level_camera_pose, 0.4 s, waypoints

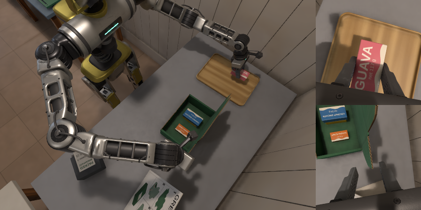R 95 683 78, 36 93 11, 76 -22 -61, 42. L 467 852 547, 34 91 -24, -59 1 -81, 46. Base. Camera 926, 0 92 38, 100 0 0
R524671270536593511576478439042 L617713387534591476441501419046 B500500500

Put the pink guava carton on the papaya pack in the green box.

L582703366533591475440500420040
